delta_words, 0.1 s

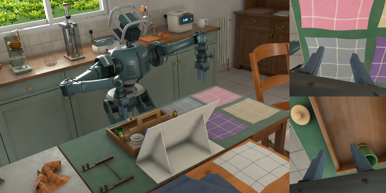R -195 796 1547, 1 100 -1, 51 -1 -86, 50. L 312 722 1834, 0 100 1, 34 1 -94, 54. Base. Camera 901, -4 41 91, 100 9 0

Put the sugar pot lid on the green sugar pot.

R right 11 up 1 away 43 tipaway 0 close 3 L right 0 B500500500
